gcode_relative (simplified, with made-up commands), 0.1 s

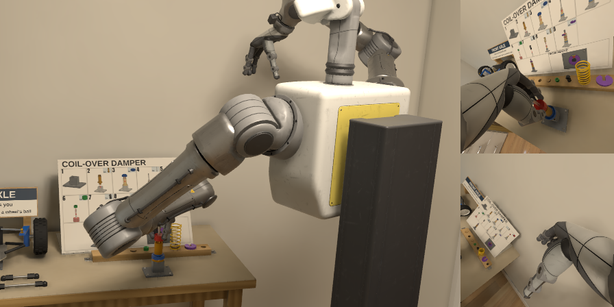R 525 -204 583, 0 0 -100, 100 0 0, 104, tips 9 -10 133, 25 112 135, 7 113 135, -11 113 131. L 552 128 119, 1 -7 -100, -95 -31 1, 20, tips 15 -31 134, 26 -67 136, 7 -67 135, -11 -47 60. Base. Camera -839 1092 734, 74 -64 -21, -65 -76 6

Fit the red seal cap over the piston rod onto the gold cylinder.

T2 G91 G1 X0.3 Y0.1 Z-0.9 A0.0 B0.0 C0.0 S4.7
